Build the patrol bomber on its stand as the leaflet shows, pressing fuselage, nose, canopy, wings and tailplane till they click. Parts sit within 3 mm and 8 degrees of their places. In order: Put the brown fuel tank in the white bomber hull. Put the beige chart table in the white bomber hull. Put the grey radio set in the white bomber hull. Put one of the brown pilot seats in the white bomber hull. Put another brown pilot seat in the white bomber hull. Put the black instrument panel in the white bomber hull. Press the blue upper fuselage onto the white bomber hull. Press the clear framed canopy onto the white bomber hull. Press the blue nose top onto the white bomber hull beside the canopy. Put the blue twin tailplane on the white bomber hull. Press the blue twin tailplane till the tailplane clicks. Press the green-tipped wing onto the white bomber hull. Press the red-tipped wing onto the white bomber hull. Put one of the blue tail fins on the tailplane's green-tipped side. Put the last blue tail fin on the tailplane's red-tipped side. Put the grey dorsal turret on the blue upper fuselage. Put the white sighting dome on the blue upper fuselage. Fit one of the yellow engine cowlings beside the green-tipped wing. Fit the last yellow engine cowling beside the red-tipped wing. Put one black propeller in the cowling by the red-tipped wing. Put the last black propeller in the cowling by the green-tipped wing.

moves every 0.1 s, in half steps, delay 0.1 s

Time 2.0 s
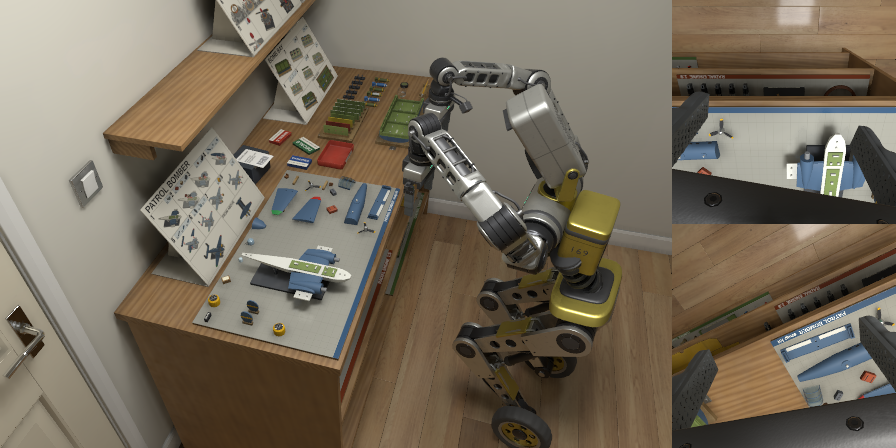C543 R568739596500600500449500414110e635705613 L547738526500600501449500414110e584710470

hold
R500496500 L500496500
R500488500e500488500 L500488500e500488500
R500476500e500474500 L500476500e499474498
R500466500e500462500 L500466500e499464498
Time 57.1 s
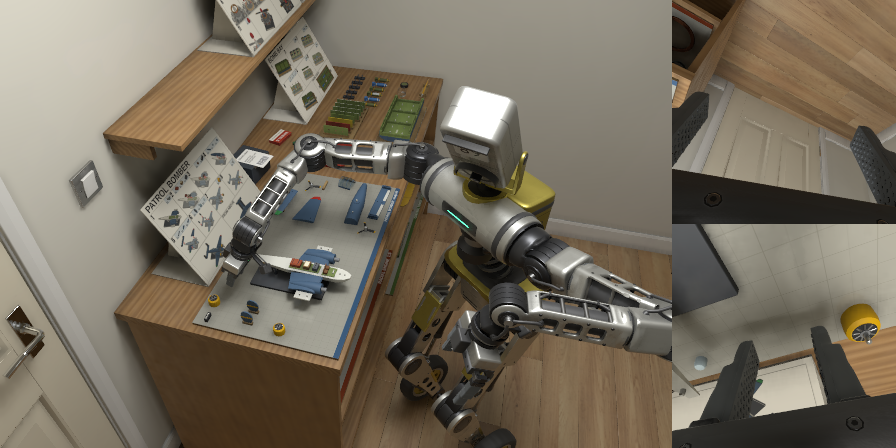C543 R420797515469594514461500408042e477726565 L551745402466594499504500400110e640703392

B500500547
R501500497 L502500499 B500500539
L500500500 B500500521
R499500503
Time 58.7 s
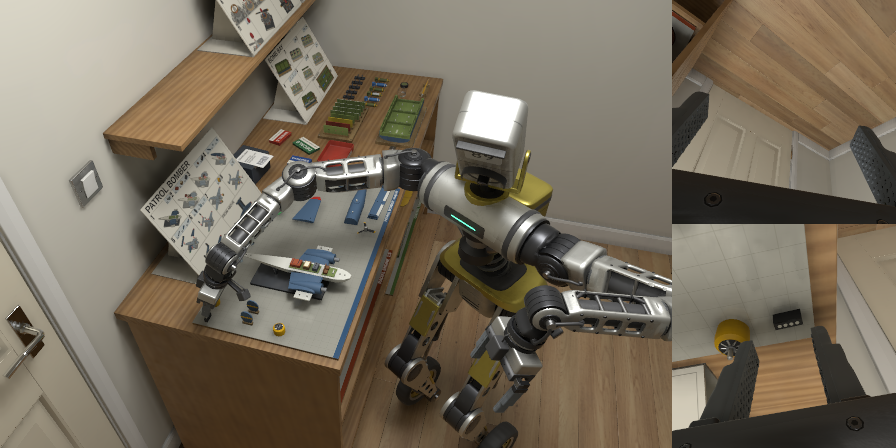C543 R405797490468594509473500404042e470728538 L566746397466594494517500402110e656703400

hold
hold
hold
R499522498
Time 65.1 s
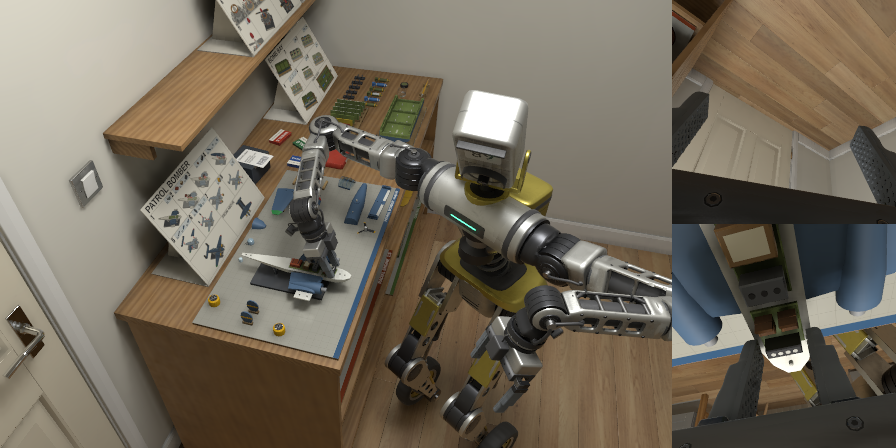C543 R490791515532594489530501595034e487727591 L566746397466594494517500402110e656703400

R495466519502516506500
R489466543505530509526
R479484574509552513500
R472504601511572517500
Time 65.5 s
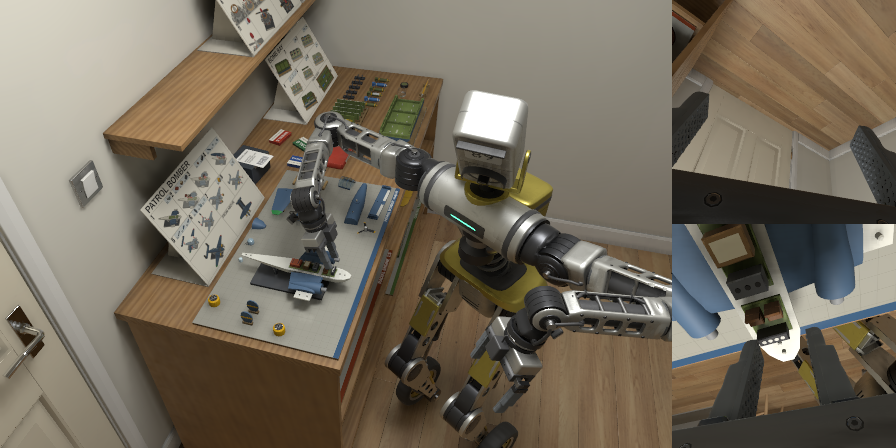C543 R489784519527595488541500591046e491726596 L566746397466594494517500402110e656703400

R471520614515582518500
R470528617519580516500e601500557
R472530611522576513500e583500538
R477528601521568509500e564496527
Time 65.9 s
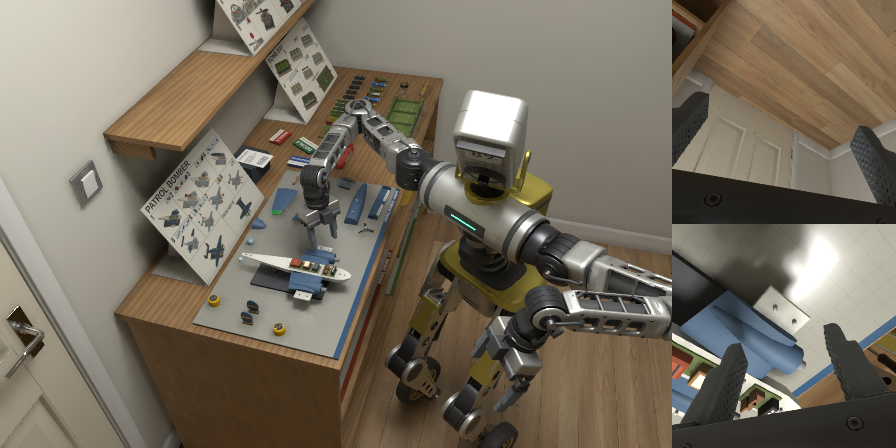C543 R483787543507599488584500554060e514726612 L566746397466594494517500402110e656703400

R483522579517552504500e540494515
R488516552511536502500
R495510526507518502500
hold
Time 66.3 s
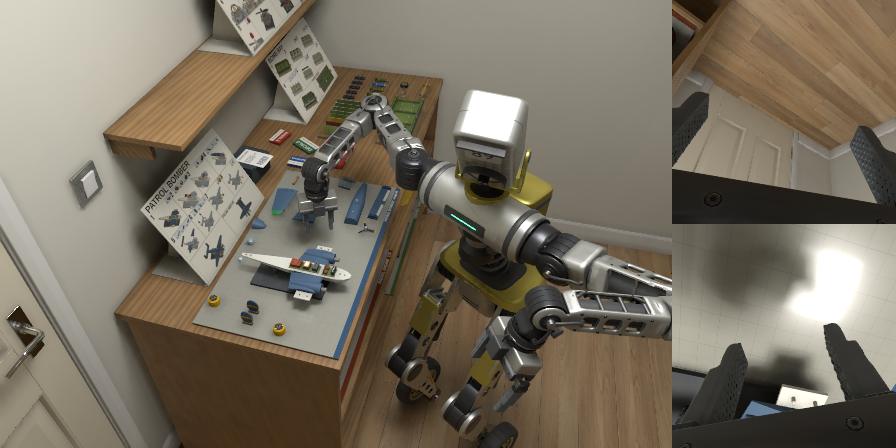C543 R479792560500600499599500516060e524725615 L566745397466594494517500402110e656702400

R500500500
hold
B500500499
B500500491
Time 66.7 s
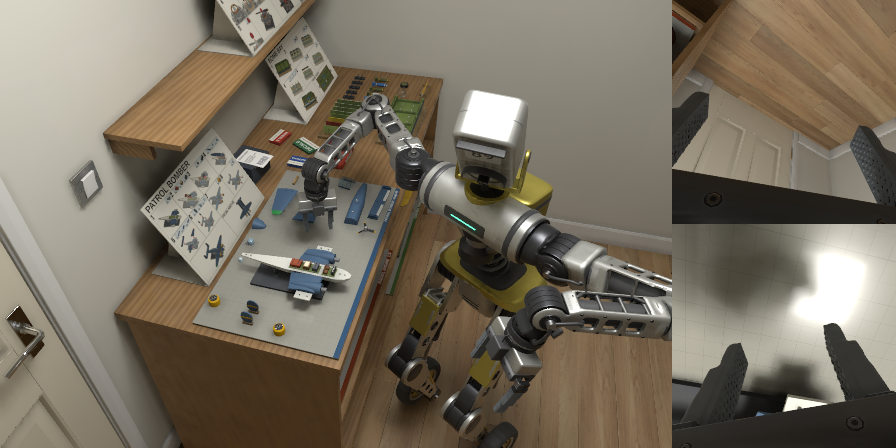C543 R479793561500600500599500514060e525725616 L566746397466594494517500402110e656703400

B500500477
R501500502 L498500501 B500500460
B500500447
R501500502 L498500501 B500500438
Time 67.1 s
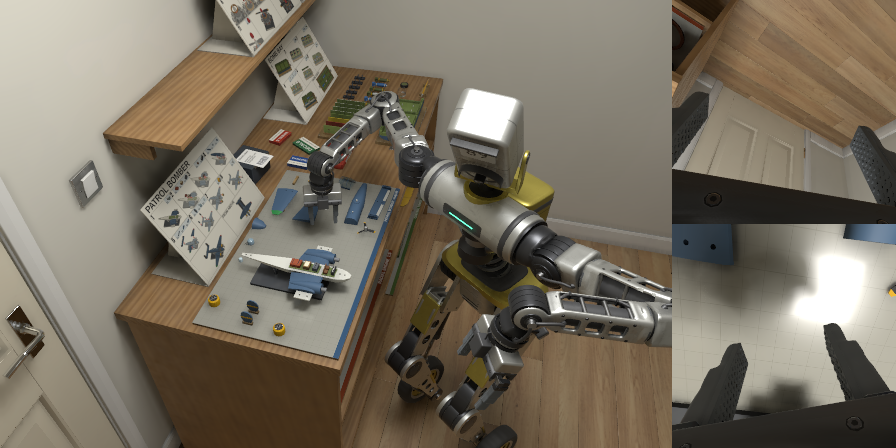C543 R483793568500600500600500508060e532725620 L558746399466594496511500401110e649702396

B500500433
B500500432
B500500436
B500500444
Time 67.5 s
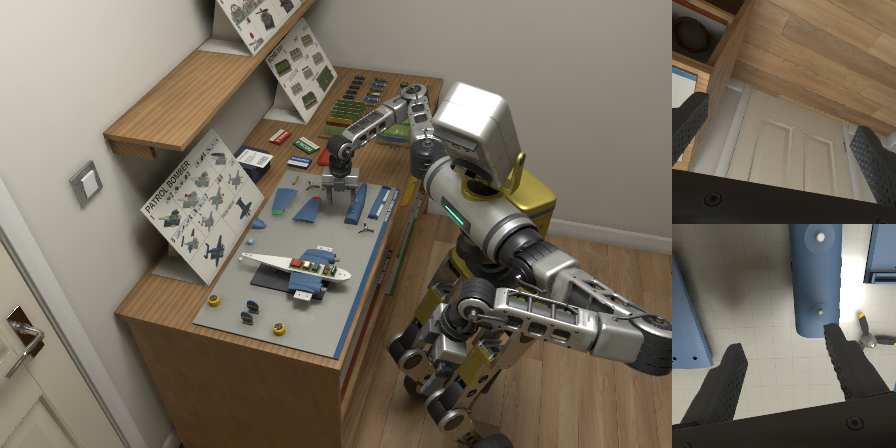C543 R498793591500600500599500486060e555725629 L535746409466594504489500401110e625702387

B500500457
B500500473
R499500498 L502500499 B500500489
hold
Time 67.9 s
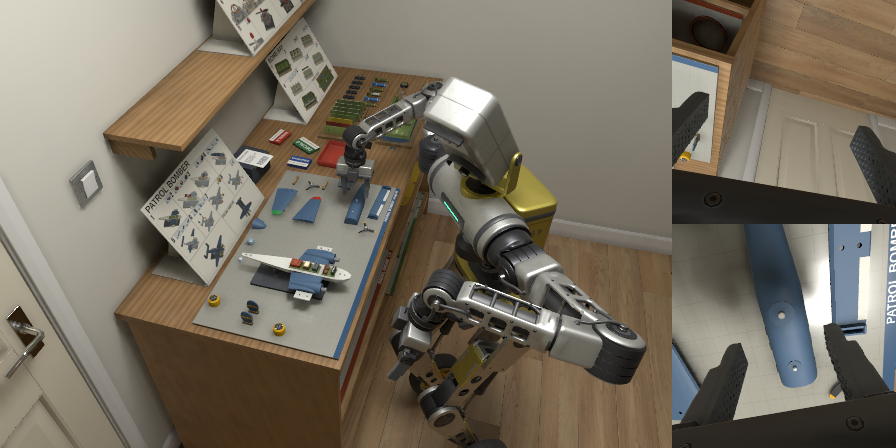C543 R508793601500600500597500474060e571725632 L523746416467594508478500403110e608702383

hold
hold
R498500501
hold
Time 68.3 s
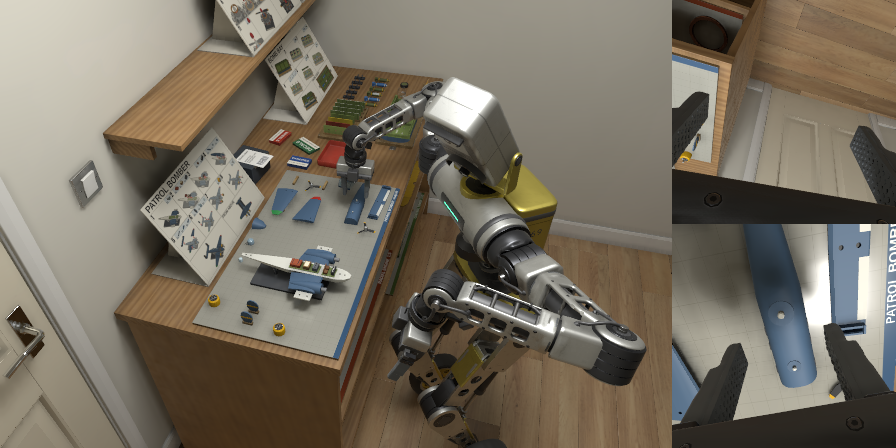C543 R508793600500600500597500475060e571725633 L524746416467594508478500403110e608702383

hold
hold
R501520502
R501540502
R501550502
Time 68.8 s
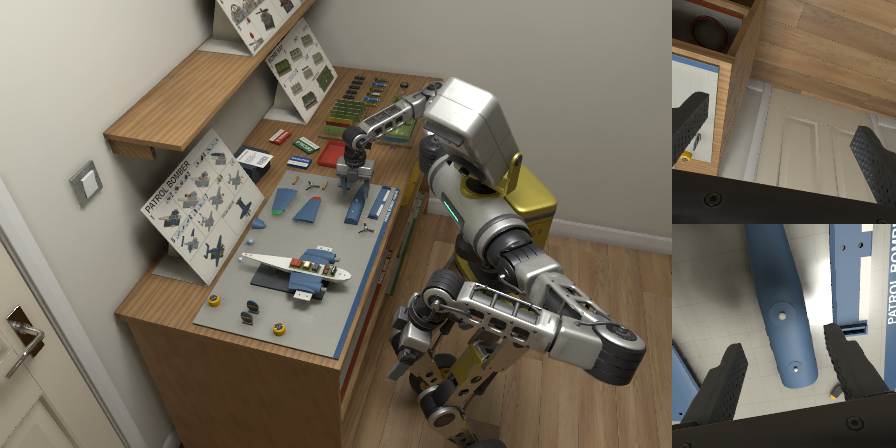C543 R508794600500600500597500475060e571725633 L524746416467594508478500403110e608702383

R500552500
R500548500
R500538500
R500522500
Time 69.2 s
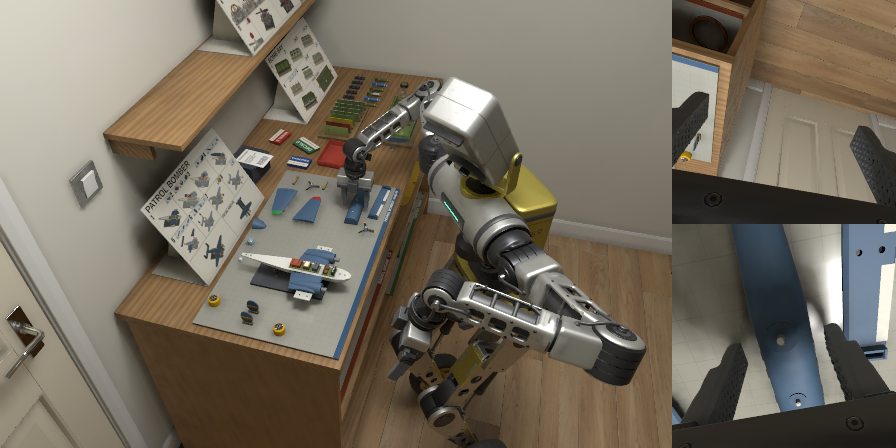C543 R508804600500600500597500475060e567724633 L524746416467594508478500403110e608702383

hold
hold
hold
R500500500500500500460
R500500500500500500460
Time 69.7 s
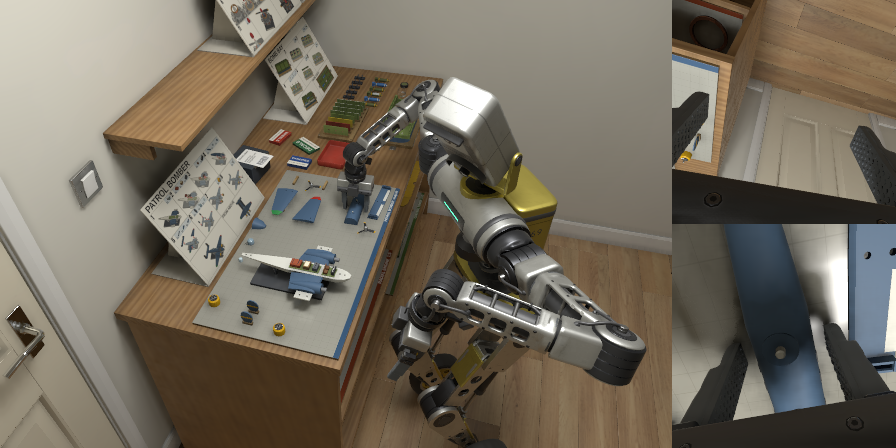C543 R508808601500600500597500474060e566724633 L524746416467594508478500403110e608702383

R500500500500500500460
R500500500500500500490
R499490498500498500490
R495472493500496500490e506506500
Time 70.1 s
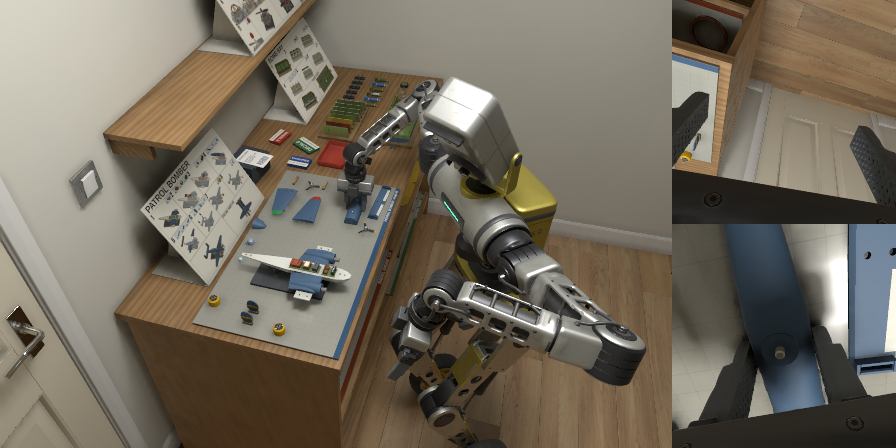C543 R508808601500600500597500474043e566724633 L524746416467594508478500403110e608702383

R485458473500486500500e493512503
R468450446500470500500
R455454421500456500500
R446462405500448500500
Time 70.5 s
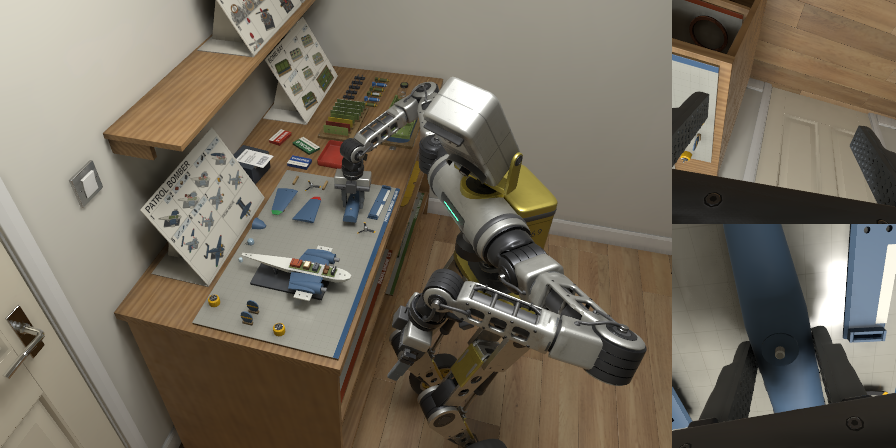C543 R505800595500600500599500486043e562726633 L524745416467594508478500403110e608702383

R444466399500444500500
R442466400500442500500
R442468400500442500500
R443468398500444500500
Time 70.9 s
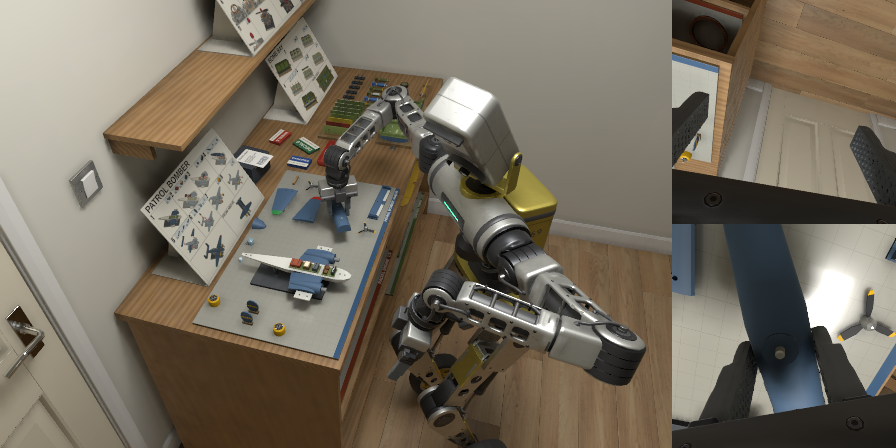C543 R492792574500600500596500527043e537726629 L524746416467594508478500403110e608702383

R443470398498444501500
R441472398498442501500e399488428
R441478398500442500500e407486416
R441482396501442502500e417488412
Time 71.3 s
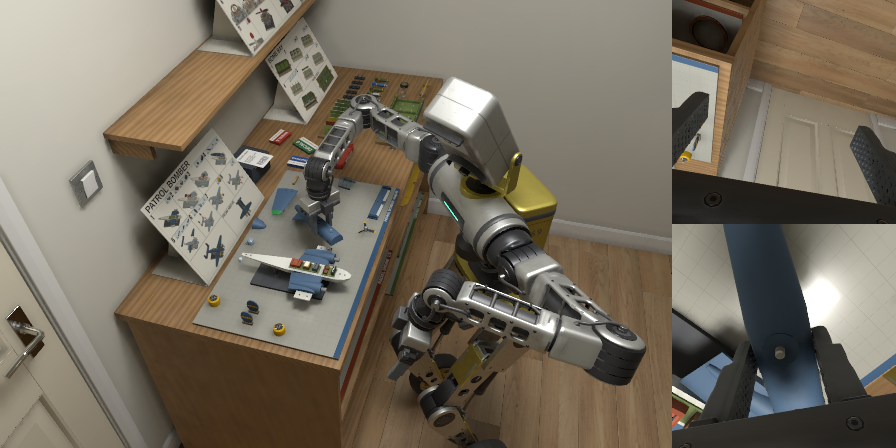C543 R480786551500600500576500565043e513725615 L524745416467594508478500403110e608702383

R444488399499444503500e428494408
R446494405498446501500e443494413
R458506424498458501500
R474520454501474502500
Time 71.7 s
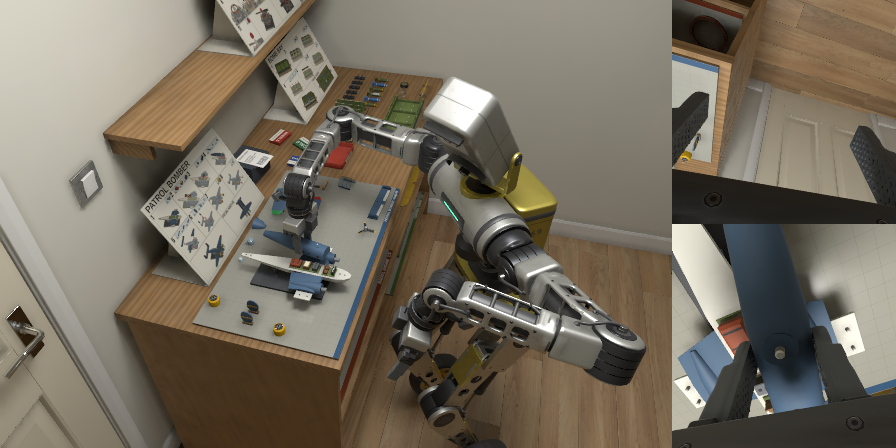C543 R468783529500600500542500591043e497723595 L524746416467594508478500403110e608702383

R486524482501488502500
R497520497
R498510501
R501506502
